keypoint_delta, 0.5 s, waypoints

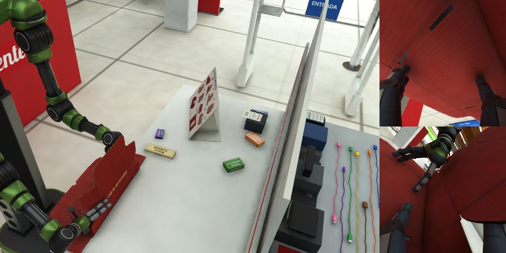R -317 1190 834, 61 1 79, 45 -82 -35, 122, tips 0 -69 148, 12 67 149, -12 74 147. L -340 1241 1005, -29 95 -11, 40 1 -92, 126, tips 0 74 146, 12 -71 148, -12 -74 146. Base. Camera 1261, 4 65 76, 100 -6 0

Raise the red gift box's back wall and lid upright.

R501504500503509497501496499t500488495i500507497m500499500 L499506501498498498501501500t500501499i500506502m500500500 B500500500
